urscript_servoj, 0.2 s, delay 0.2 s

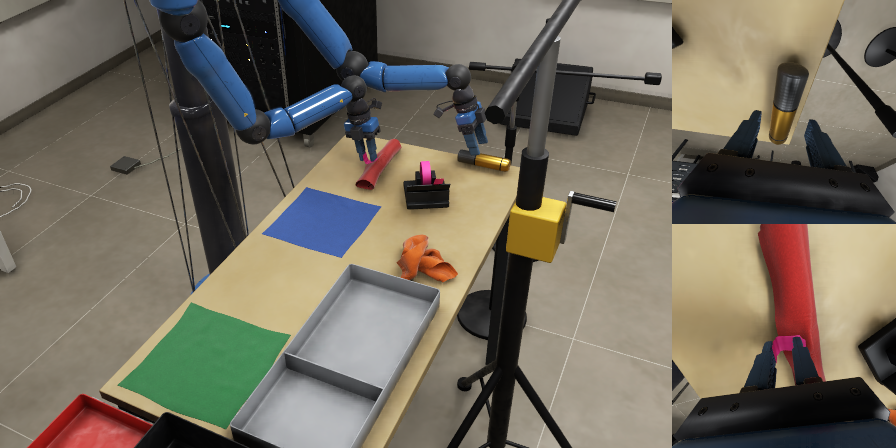R joints -54 15 86 -8 -96 143, 380 152 44, 17 0 -98, 99 0 17, 26. L joints 8 30 67 3 -77 -9, 682 294 69, 34 0 -94, 1 100 1, 62. Torso joints 771. Base. Camera 1190 -1476 1165, -40 69 -60, 89 46 -6
servoj([-0.9512, 0.2701, 1.5042, -0.1401, -1.6701, 2.4997]) # right
rq_move(185) # right
servoj([0.1471, 0.5226, 1.1633, 0.0479, -1.3431, -0.1627]) # left
rq_move(87) # left
set_torso([0.771])
set_base([0.000, 0.000, 0.0000])

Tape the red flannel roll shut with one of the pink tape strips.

servoj([-0.9404, 0.2811, 1.4875, -0.1626, -1.6483, 2.4872]) # right
rq_move(184) # right
servoj([0.1473, 0.5242, 1.1605, 0.0479, -1.3423, -0.1628]) # left
set_base([0.000, 0.000, -0.0001])
